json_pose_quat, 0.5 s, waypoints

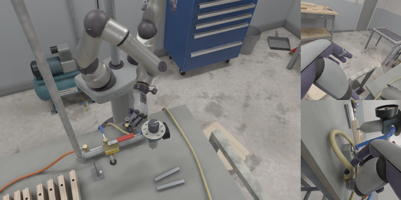R 425 -314 939, -14 -71 -69, 89 -40 23, 0, tips 9 38 136, 23 62 137, 6 32 79, -11 28 71. L 253 42 1262, 55 -52 -66, -68 -74 2, 106, tips 17 12 136, 28 -115 137, 6 -116 138, -18 -116 134. Camera 891 -684 1754, -46 49 -74, 72 69 2
{"right": {"position": [0.425, -0.314, 0.939], "rotation": [0.295, 0.796, 0.462, -0.258], "gripper": 0.000, "thumb": [0.009, 0.038, 0.136], "index": [0.023, 0.062, 0.137], "middle": [0.006, 0.032, 0.079], "ring": [-0.011, 0.028, 0.071]}, "left": {"position": [0.253, 0.042, 1.262], "rotation": [0.158, 0.849, -0.326, 0.384], "gripper": 0.106, "thumb": [0.017, 0.012, 0.136], "index": [0.028, -0.115, 0.137], "middle": [0.006, -0.116, 0.138], "ring": [-0.018, -0.116, 0.134]}}

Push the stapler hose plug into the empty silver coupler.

{"right": {"position": [0.425, -0.313, 0.932], "rotation": [0.318, 0.788, 0.450, -0.274], "thumb": [0.013, 0.053, 0.131], "index": [0.023, 0.052, 0.133], "middle": [0.005, 0.032, 0.079], "ring": [-0.011, 0.027, 0.071]}}
